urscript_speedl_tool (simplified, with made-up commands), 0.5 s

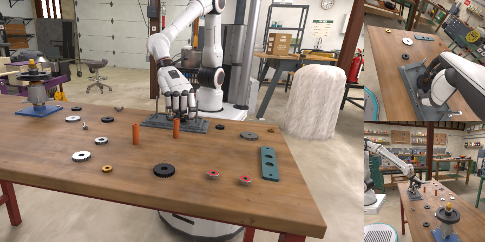R 19 301 852, 11 99 6, 47 0 -88, 37, tips 22 27 167, 21 106 168, 9 64 90, -14 60 80, -31 59 72. Base. Camera 334, 2 35 94, 100 -5 0

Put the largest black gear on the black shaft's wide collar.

speedl(in_tool([0.008, 0.000, -0.153, -0.01, 0.00, 0.02]), a=5)
rq_move(199)
set_thumb([0.002, 0.008, -0.020])
set_index([0.004, -0.006, -0.018])
set_middle([0.000, -0.004, 0.035])
set_ring([0.000, -0.007, 0.028])
set_little([0.001, -0.008, 0.024])
set_base([0.000, 0.000, 0.000])
